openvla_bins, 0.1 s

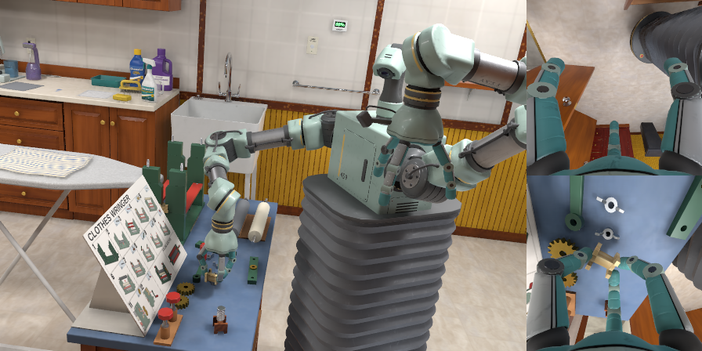R -128 288 1452, -9 93 35, 93 20 -30, 31, tips 0 -43 148, 12 7 147, -12 7 146. L 255 20 909, -8 93 35, -37 -36 86, 142, tips 0 82 147, 71 -41 147, -71 -41 147. Base. Camera 840, 9 -93 -35

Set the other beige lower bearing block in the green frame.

129 111 138 127 138 132 28 128 128 128 128 128 128 128 128 128 128 128 128 128 128 128 255 128 128 128 128 128 128 128 128 128 128 128 128
